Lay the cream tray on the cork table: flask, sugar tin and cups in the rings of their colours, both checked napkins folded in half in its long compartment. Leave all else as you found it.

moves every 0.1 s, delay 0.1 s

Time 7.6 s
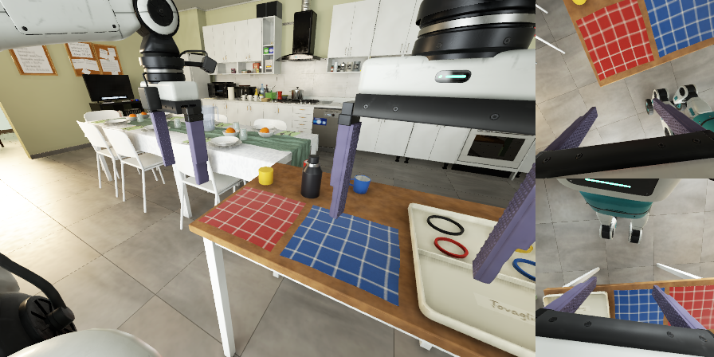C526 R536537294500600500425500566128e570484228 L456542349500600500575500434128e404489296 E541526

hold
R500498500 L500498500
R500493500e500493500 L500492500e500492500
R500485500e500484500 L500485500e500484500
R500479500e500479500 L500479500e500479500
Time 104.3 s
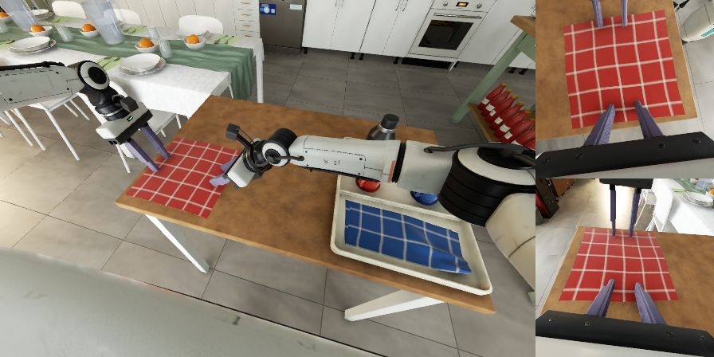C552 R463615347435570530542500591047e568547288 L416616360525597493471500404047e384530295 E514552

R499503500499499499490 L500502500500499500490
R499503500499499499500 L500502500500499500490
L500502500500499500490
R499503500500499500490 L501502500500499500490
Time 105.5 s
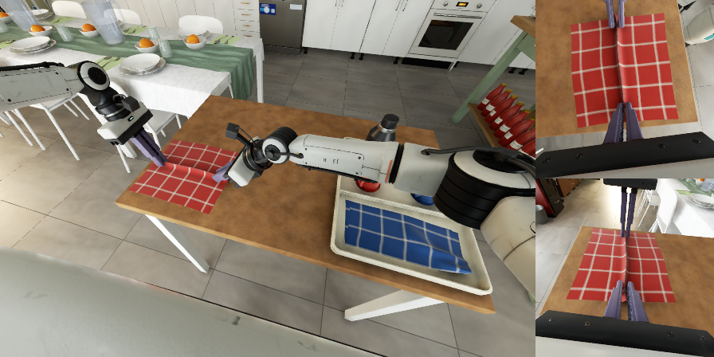C552 R463615347434570527539500592009e568548288 L417616361525597494475500403006e383530295 E514552

R500503500500500499495
hold
hold
R500502500 L499501499
R500496500 L499495499e500495500
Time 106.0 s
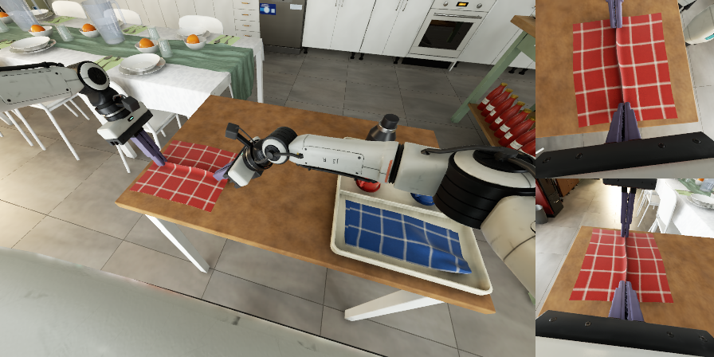C552 R463615347434570528539500592002e567548288 L417616360525597494475500403002e383530294 E514552

R500489500 L500488499
R500484500 L500484500
R500486499 L500486500
R500492500 L500492500
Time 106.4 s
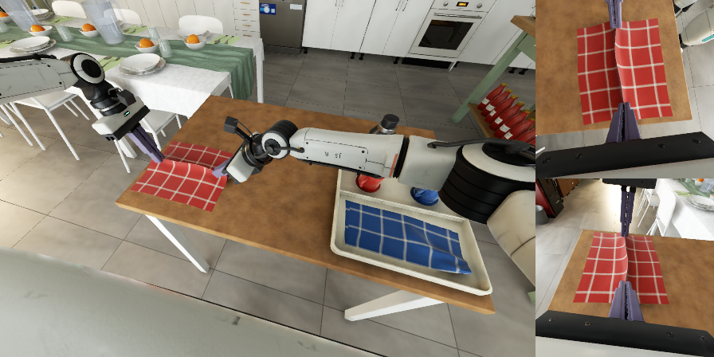C552 R463609346435571527539500592002e568545289 L417611360525597494475500403002e382528293 E514552

hold
hold
R500500500
R500497500 L500498500
R500485500 L500485500
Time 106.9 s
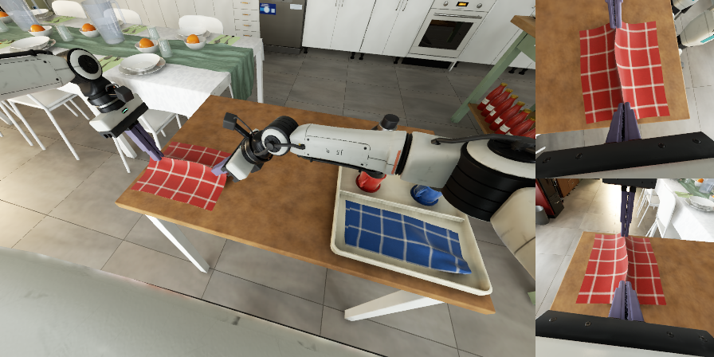C552 R463608347435571527539500592002e569544289 L417610360525597494475500403002e382528293 E514552

R500470500 L500470500
R500460500 L500460500
R501457500 L501457500e500487498
R504457499 L504457499e502484500
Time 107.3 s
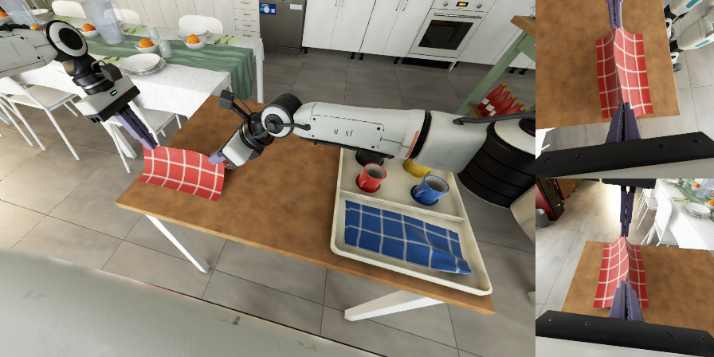C552 R463592347435571528539500592002e571535289 L417594360525597494475501403002e381524292 E514552

R509459497499499499500 L510458498
R522465494499499497500 L523464494500501499500
R535474491499500495500 L536473491500501498500
R546486489498500494500 L546485489501501498500
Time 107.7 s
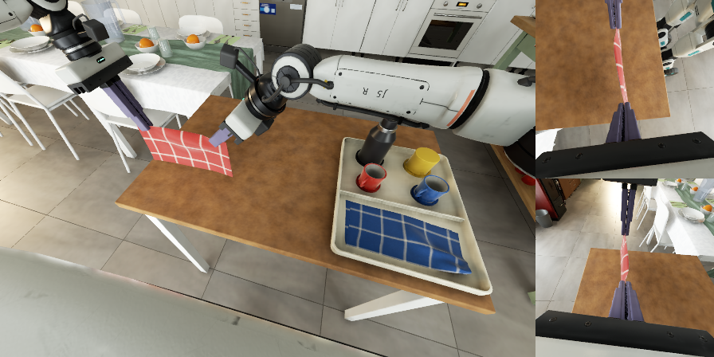C552 R472577344438574527538499592002e579525287 L427578358526596494474501403002e382519292 E514552

R552495487498499493500 L552495487501501498500
R554500487498498492500 L554499487501500497500e507494506
R554501487498499492500 L554500487501500496500e509493508
R554502487498499493500 L554500487e511495510
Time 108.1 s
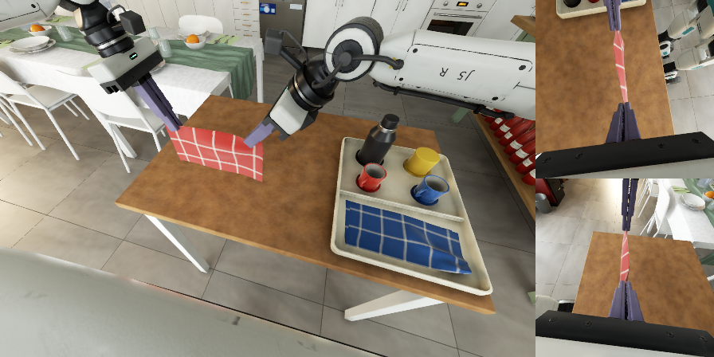C552 R496576339446580524537497593002e595521280 L450576352529596496474504404002e385516295 E514552

R554502486498499493500 L554500487501501497500e515494513
R554502486497499492500 L554500487501501497500e516494513
R554502487497499492500 L554500487501501497500e519493514
R554502487498499492500e525493476 L554500487502501497500e521493515
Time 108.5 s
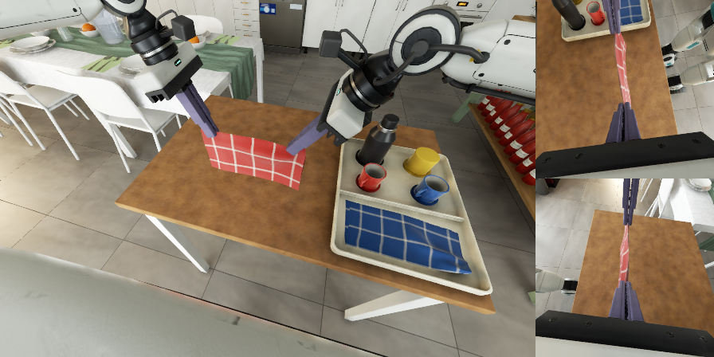C552 R519576333454586521536496593002e608519270 L474576346532595497473506404002e394513301 E514552

R554502487498499492500 L554500487502500497500e525493516
R554501486498499492500 L553500487501500497500e528492516
R554501487498500492500 L553500488501501497500e531493516
R554501487497500492500 L554499488501501497500e533494515
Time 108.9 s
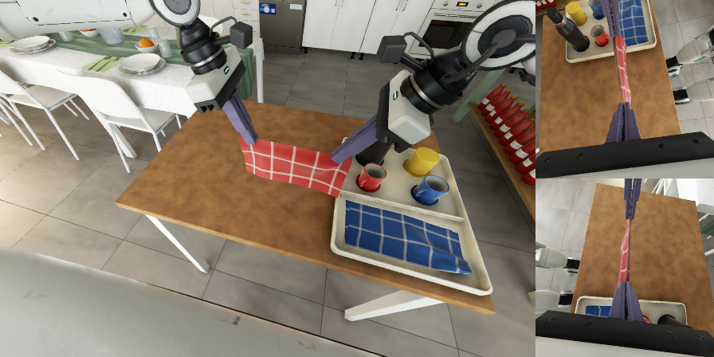C552 R543576327464591519535494594002e619517259 L498576340536593498472509404002e406510308 E514552

R554501486497499492500 L554499488502500497500e535494514
R554501487498499492500 L554500488502500497500e537494512
R554501487498500492500 L554500488502501497500e539495510
R555501487498500492500 L553500488502501497500e541496508
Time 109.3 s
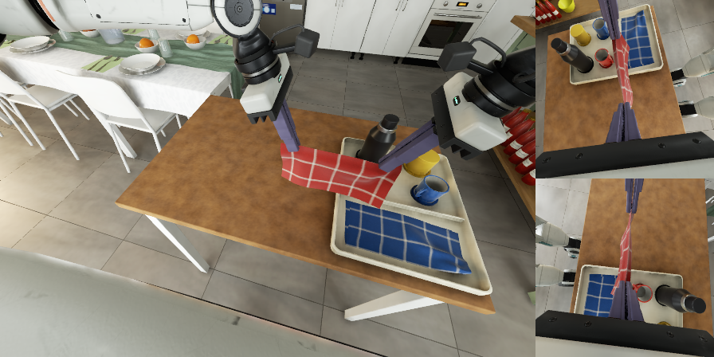C552 R567577321475595516533493594002e626517247 L522576334539592500472512405002e423507314 E514552

R555501487498499492500 L553499488501500497500e543496506
R554501486497499491500 L554499488501500497500e544497504
R554502486497500491500 L554500489502500497500e545499501
R554503487498500492500 L552502489502500497500e545502499
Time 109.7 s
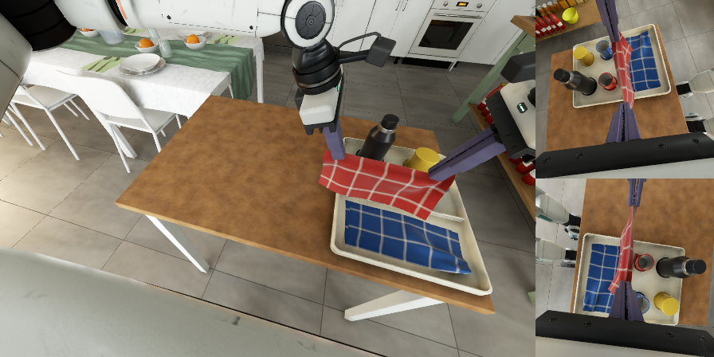C552 R591577315486598513531492595002e630518237 L546576328543590501472514405002e443506316 E514552

R550506487498500492500 L548505489502501498500e542504497
R538514489499500494500 L536513491502500498500e532506497
R523522491499500496500 L522522493e520510499
R509527489 L508526493e509509501
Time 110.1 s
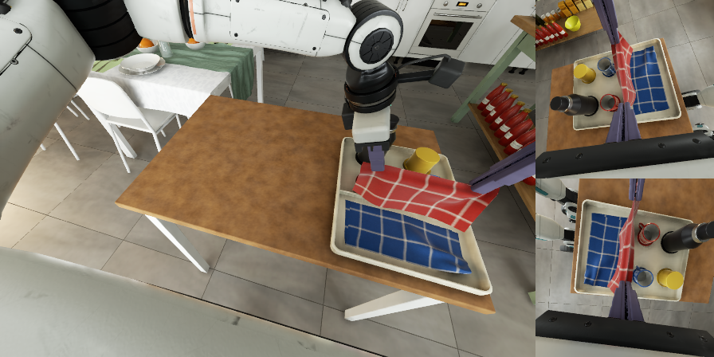C552 R608583310493599511530491595002e633521230 L562582323545589502471517406002e458509315 E514552

R500527487499500498500 L498527490500500501500e503506501
R495524483498500499500 L493525485500500502500e500504501
R493523479498500500500 L491523482499500503500e502501500
R493521478498500501500 L491522480499500503500
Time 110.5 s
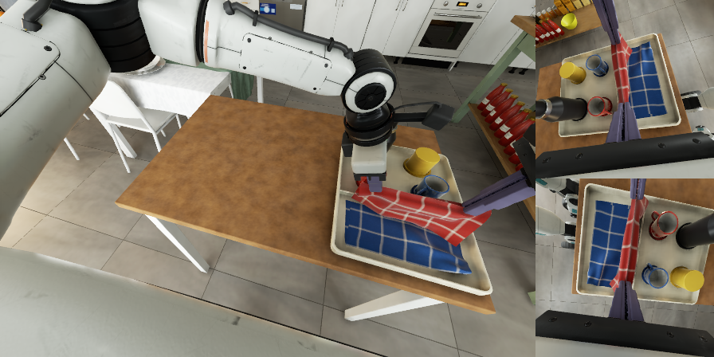C552 R607593304494599509530493595002e634524227 L561592317544590502471516405002e459511315 E514552

R493521477498500501500 L491521479499500503500
R493521477498500500500 L491522480499499503500
R493521478498500500500 L491522480499499504500
R493521478497500501500 L491522480499500504500
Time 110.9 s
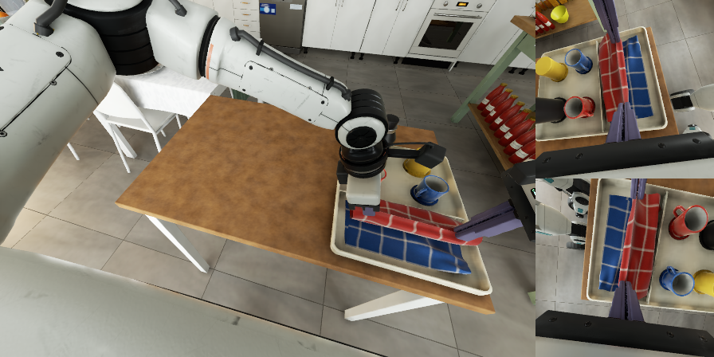C552 R603604293493600506530496595002e635528219 L558602306540592500471512405002e462512314 E514552

R493520477 L492521480499500503500
R493519479498500500500 L492520482499500503500e509501497
R494517482498501500500 L493517484499500503500
R497510489 L495510491
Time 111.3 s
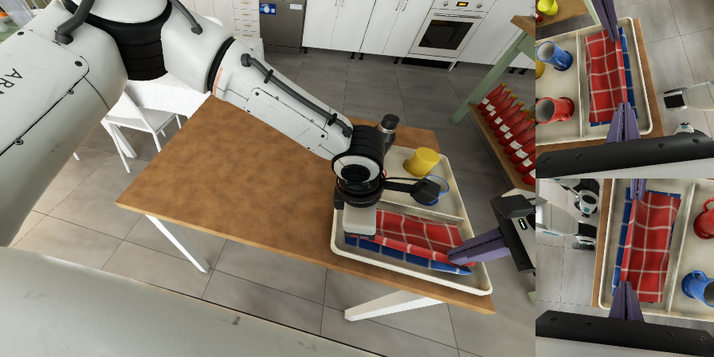C552 R601612284493600503530499595002e635531214 L555610297536593498471509405002e466513313 E514552

hold
L498501502
hold
R500500500500500501516 L499500503500500501516
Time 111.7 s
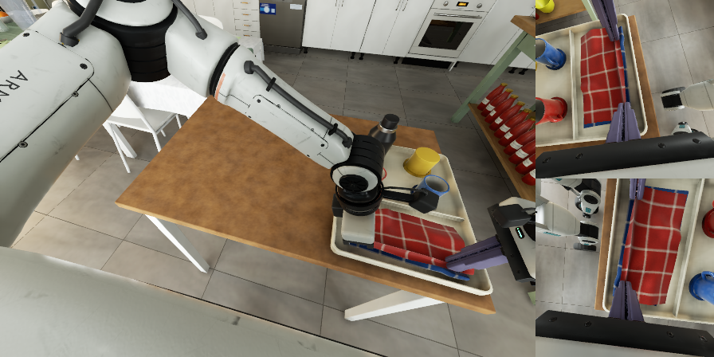C552 R600613283492600503530499595002e635531213 L555611296536593497471509405002e466513313 E514552

L499500502
hold
L499500502
hold
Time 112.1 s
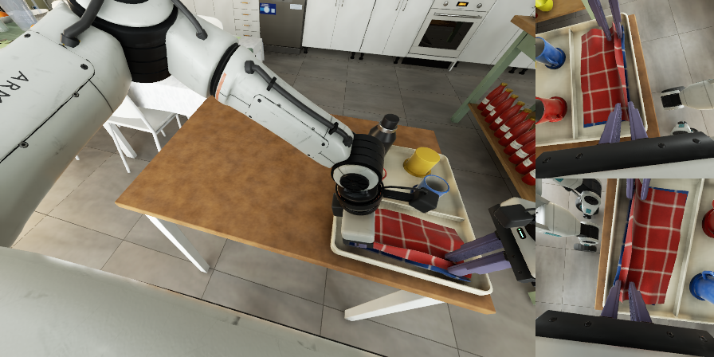C552 R601613283492600503530500595018e635531212 L555611296535594497471508405018e466513313 E514552

hold
R499499500 L500499500
R498494496 L499495496
R497489493 L498489493
R497487492 L497486492
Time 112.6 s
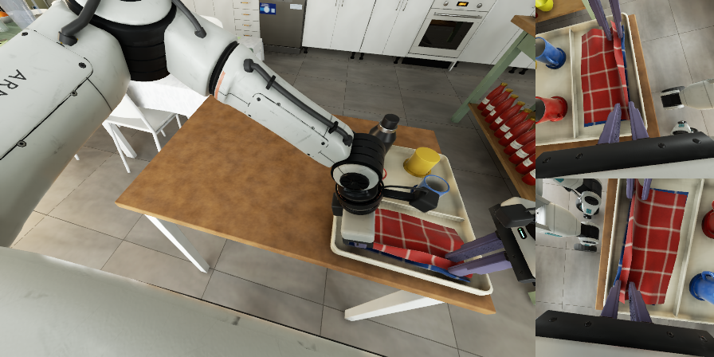C552 R600611281492600503530500595018e635531211 L554609295535594498471508405018e466511313 E514552

R498485493 L497485492
R499481496 L499482496
R500480498 L500480498e496487497
R499487499 L499487499e496490498
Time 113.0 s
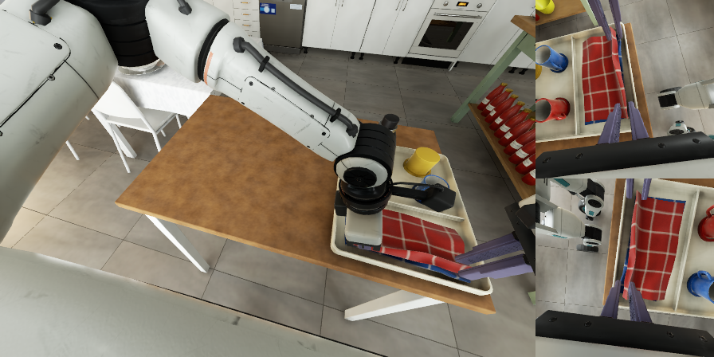C552 R599603279492600503530499595018e635530208 L553602293535594498471509405018e464506312 E514552

hold
L501500500
hold
R500501501500500500482 L502500501500500500482
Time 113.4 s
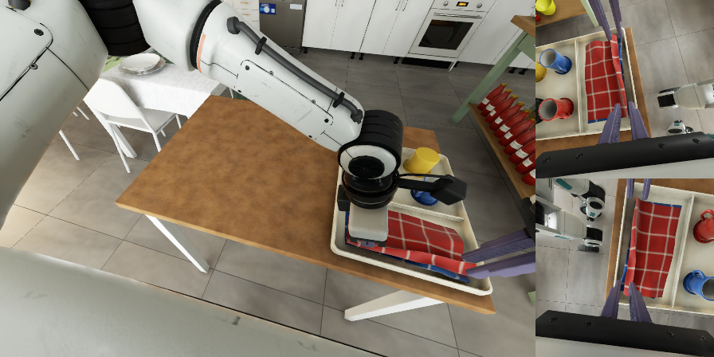C552 R599601279492600503530499595018e635530208 L553600293535594498471508405018e464506312 E514552

R500502508 L508502505
R500503514 L515504509
R500504517 L519505511
R500504519 L520504512
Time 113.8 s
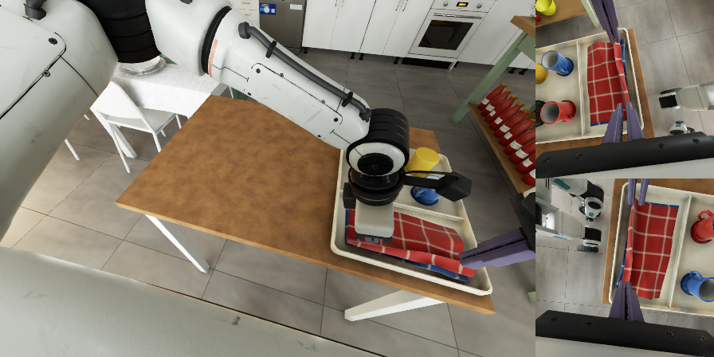C552 R599602283492600503530500595000e635529213 L558601295535594497471508405000e467510312 E514552

R500504519 L520504512
R499505518e498495519 L520506512
R500510514 L516511510
R500515509 L510515507
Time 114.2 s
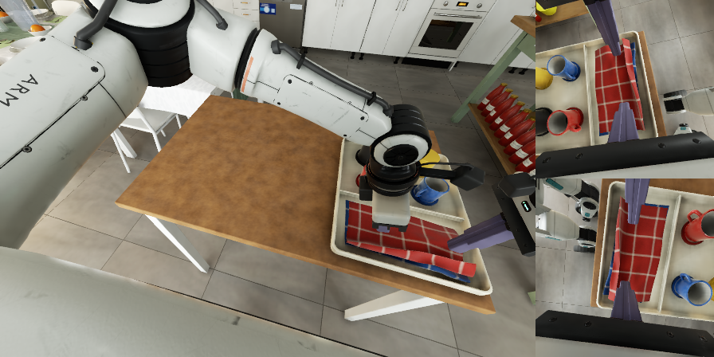C552 R599605291492600503530500595000e635528221 L567604300535594497470508405000e474516311 E514552

R500517503 L504517502
R500516499 L500516498
R498510493 L498511493e501500499
R496505488 L497505489e501494498
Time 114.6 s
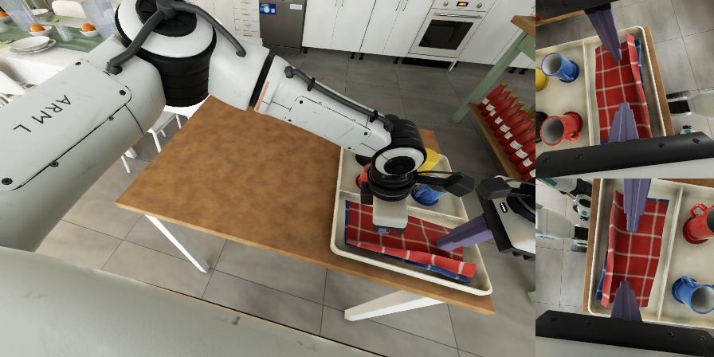C552 R599612292492600503530500595000e635530222 L568611301535594497471508405000e475519311 E514552

R496502486 L496501487
R496501486 L496501487
R496501487 L496501487
R496502488 L496502487
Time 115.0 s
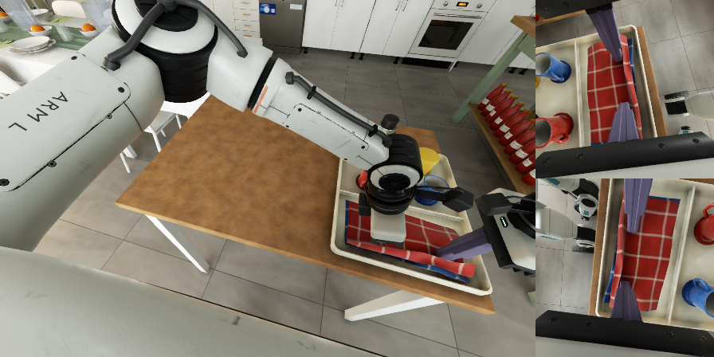C552 R597613286492600503530499595000e635531217 L566612295535594498471509405000e476517310 E514552

R497503490 L496503490
R498504493 L498504493
R499503497 L499503497
R500499499 L500499499
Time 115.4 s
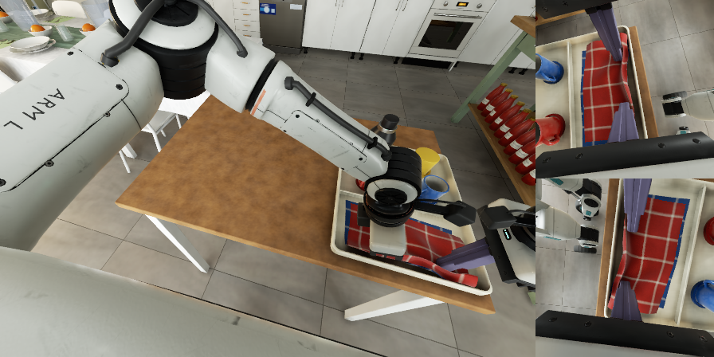C552 R596614282492600503530499595000e635531215 L565613291535594498471509405000e476516310 E514552

R500488500 L500488500
R500477500 L500477500e494485499
R500473499 L500473500
R500476500 L500476500500500500500
